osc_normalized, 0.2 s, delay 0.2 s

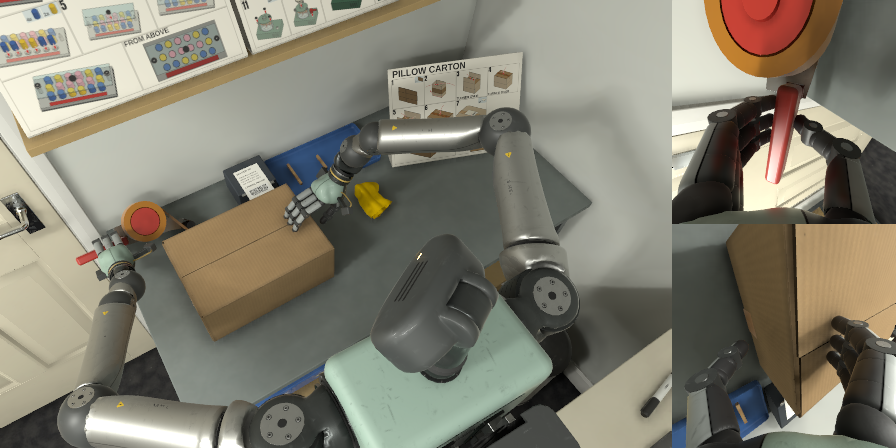R 605 -56 128, -1 56 -83, -4 82 56, 95, tips 0 -52 146, 23 60 146, 0 61 146, -23 60 146. L 796 426 89, 88 8 -47, -47 -3 -88, 18, tips 0 19 144, 23 -15 146, 0 -17 145, -23 -17 146. Camera -100 259 1258, 49 -27 -83, -48 -88 1

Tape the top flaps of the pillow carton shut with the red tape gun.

[0.000, 0.000, 0.000, 0.000, 0.000, 0.000, -0.46, 0.000, 0.000, 0.000, 0.000, 0.000, 0.000, 0.000, 0.000, 0.000, 0.000, 0.000, 0.000, -0.083, -0.195, 0.233, -0.017, 0.014, 0.012, 0.95, 0.000, 0.000, 0.000, 0.000, 0.000, 0.000, 0.000, 0.000, 0.000, 0.000, 0.000, 0.000]
